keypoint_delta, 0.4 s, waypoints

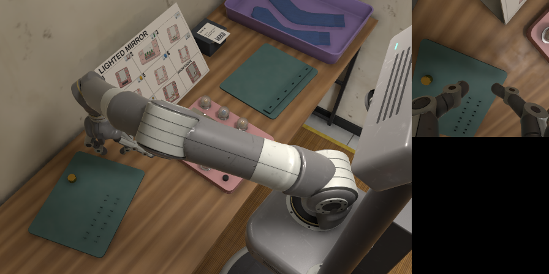R -297 1143 770, 2 100 0, 100 -2 2, 38, tips 0 -32 176, 30 125 156, 0 29 178, -30 124 157. Base. Camera 1270, 0 81 58, 100 0 0

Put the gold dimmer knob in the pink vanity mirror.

R364507463490499503499501499t500500500i500500500m500500500r500500500 B500500500
